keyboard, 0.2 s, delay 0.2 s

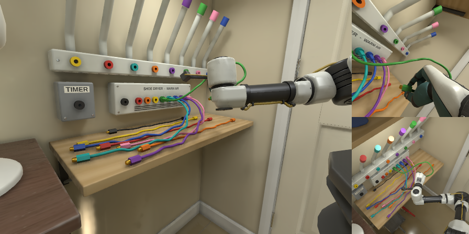R 154 49 661, 17 75 64, 15 -67 73, 3, tips 15 34 124, 16 59 125, 6 45 63, -10 42 56, -22 42 51. Base. Camera 979, 1 20 98, 100 -3 0

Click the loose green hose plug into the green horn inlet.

> a12 r23 w34 k1 e3 j7 x3
